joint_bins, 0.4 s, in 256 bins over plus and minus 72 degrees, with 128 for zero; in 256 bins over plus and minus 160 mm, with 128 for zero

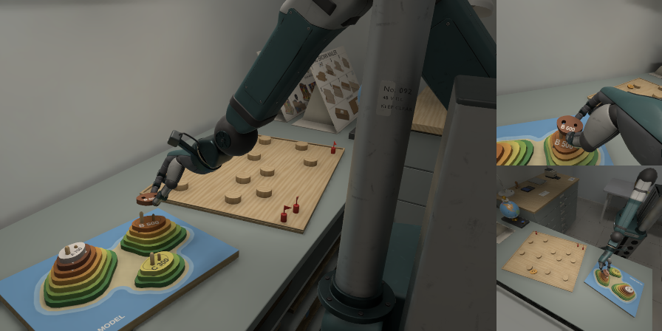R joints -78 33 114 -17 50, 157 603 129, -37 45 -81, 77 64 0, 16, tips 15 26 124, 15 68 125, 7 46 62. Torso joints 598. Base. Camera -487 141 541, 85 35 -40, 39 -92 3

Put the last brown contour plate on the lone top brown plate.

127 132 127 125 127 0 128 128 128 128 128 128 128 128 128 128 128 128 128
